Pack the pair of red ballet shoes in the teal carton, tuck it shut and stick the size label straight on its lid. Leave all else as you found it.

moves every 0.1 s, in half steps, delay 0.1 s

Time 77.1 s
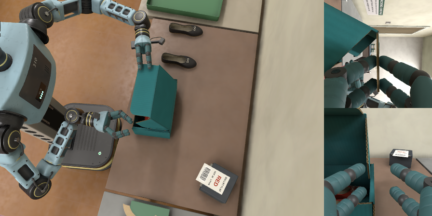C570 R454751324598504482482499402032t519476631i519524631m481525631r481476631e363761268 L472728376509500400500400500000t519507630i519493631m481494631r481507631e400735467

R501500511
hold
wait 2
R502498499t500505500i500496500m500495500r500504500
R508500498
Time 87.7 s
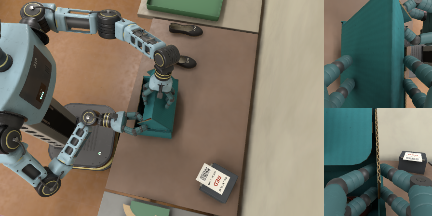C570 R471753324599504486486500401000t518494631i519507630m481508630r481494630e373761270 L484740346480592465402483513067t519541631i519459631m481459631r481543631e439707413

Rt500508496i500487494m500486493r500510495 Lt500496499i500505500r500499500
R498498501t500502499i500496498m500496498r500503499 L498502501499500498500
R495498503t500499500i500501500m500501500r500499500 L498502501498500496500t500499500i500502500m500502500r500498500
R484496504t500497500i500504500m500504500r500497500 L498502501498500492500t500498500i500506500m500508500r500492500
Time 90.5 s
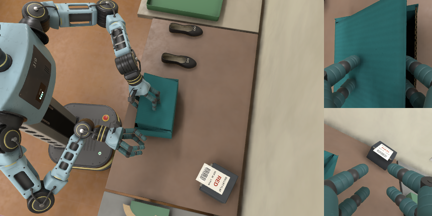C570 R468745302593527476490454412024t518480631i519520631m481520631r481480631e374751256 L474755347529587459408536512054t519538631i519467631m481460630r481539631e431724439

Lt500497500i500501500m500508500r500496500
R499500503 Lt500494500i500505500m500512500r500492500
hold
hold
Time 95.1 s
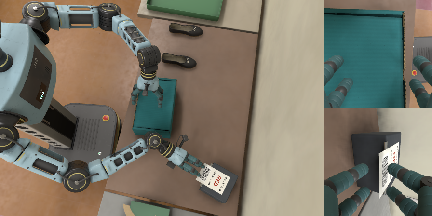C570 R524769281578543454537409478024t518480631i519520631m481520631r481480631e412736274 L476749353490589456401496514092t519554631i519446631m481452632r481554631e433720435

L565456572469500496500
L560460566472500494500
R499498498 L546468551478500496500
L531478536485498496500m500499500e499492512
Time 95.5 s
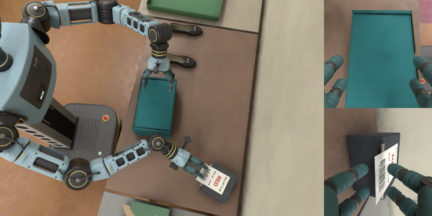C570 R526769280578543454537410478024t518480631i519520631m481520631r481480631e413736275 L487741365493580440401501514092t519554631i519446631m481447631r481554631e431719441

L517488521e501492506
R498498501 L507494510497500499500e499494503
hold
hold
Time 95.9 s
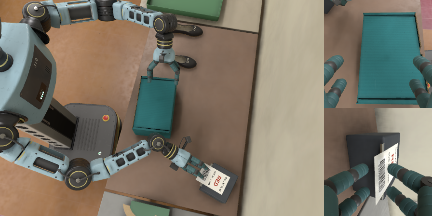C570 R526769280578543454537410478024t518480631i519520631m481520631r481480631e413736275 L491739369494577436401503513092t519554631i519446631m481446631r481554631e431718442

hold
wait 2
R496498497
L497498499
hold
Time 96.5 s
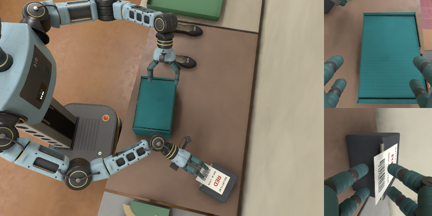C570 R526769280578543454537410478024t518480631i519520631m481520631r481480631e413736275 L491739369494577436401503513092t519554631i519446631m481446631r481554631e431718442

hold
Rt500502500i500498500m500498500r500501500 Lt500497500i500503500m500503500r500497500
Rt500505500i500496500m500496500r500504500 Lt500487500i500513500m500513500r500487500
Ri500496500m500496500
Rt500505500i500496500m500496500r500504500 Lt500488500i500512500m500513500r500488500
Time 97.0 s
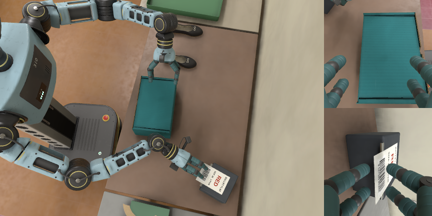C570 R526769280578543454537410478018t518484631i519517631m481517631r481483631e413736275 L491739369494577436401503513073t519544631i519455631m481455631r481545631e431718442

Rt500505500i500496500m500496500r500504500 Lt500488500i500512500m500512500r500488500
Rt500505500i500496500m500496500r500504500 Lt500488500i500512500m500512500r500488500
Rt500505500i500496500m500496500r500504500 Lt500488500i500512500m500512500r500488500
Rt500505500i500496500m500496500r500504500 Lt500488500i500512500m500512500r500488500
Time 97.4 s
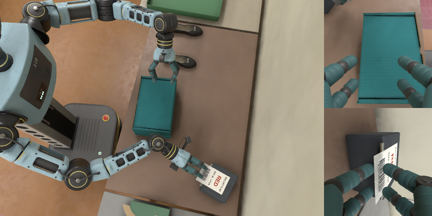C570 R526769280578543454537410478007t518490631i519513631m481513631r481487631e413736275 L491739369494577436401503513046t519530631i519468631m481468631r481532631e431718442

Rt500505500i500496500m500496500r500504500 Lt500488500i500512500m500512500r500488500
Rt500505500i500496500m500496500r500504500 Lt500488500i500512500m500512500r500488500
Ri500496500m500496500r500504500 Lt500495500i500507500m500510500r500489500
Ri500501500m500501500r500504500 Lt500496500i500505500m500505500r500495500
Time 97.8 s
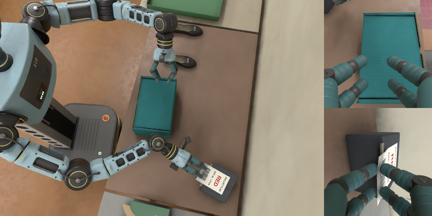C570 R526769280578543454537409478000t518494631i519510631m481509631r481491631e413736275 L491739369494577436401503513020t519517631i519481631m481481631r481519631e431718442

Rt500501500m500501500r500504501 Li500502500m500501500
Rt500503499i500496499m500497499r500501500 Lt500495499i500507498m500505498r500495498
Rt500505497i500490496m500491496r500505497 Lt500499500i500501500m500501500r500499500
Rt500508496i500486494m500486494r500509494 Li500501500m500501500r500499500
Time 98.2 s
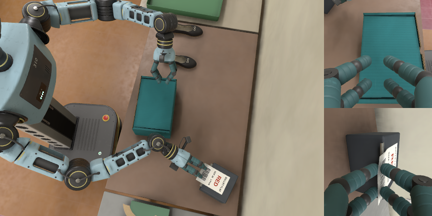C570 R526769280578543454537409478000t518495631i519510631m481509631r481494631e413736275 L491739369494577436401503513012t519514631i519486630m481485630r481515630e431718442

Rt500509496i500486494m500486494r500510495
R497494499
R497488499
R499478498
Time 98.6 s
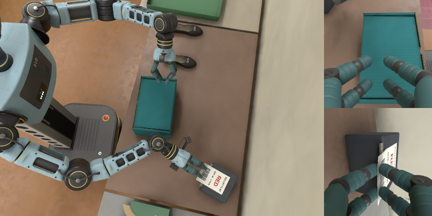C570 R526768280578542454537409479000t518496631i519508631m481508630r481495630e413736275 L491739369494577436401503513014t519515631i519485631m481484631r481515631e431718442

R501468497t500508496
R504456496
R508446494
R508438494
